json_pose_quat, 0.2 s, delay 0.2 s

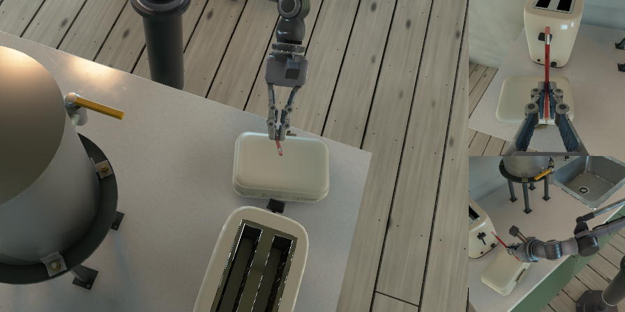R 576 16 175, 66 -39 -64, -52 -86 -1, 6. Camera 900 -316 1017, -34 25 -91, 45 89 8
{"arm": {"position": [0.576, 0.016, 0.175], "rotation": [0.109, 0.873, -0.245, 0.407], "gripper": 0.006}}

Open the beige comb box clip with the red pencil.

{"arm": {"position": [0.591, 0.042, 0.159], "rotation": [0.102, 0.877, -0.237, 0.404], "gripper": 0.000}}
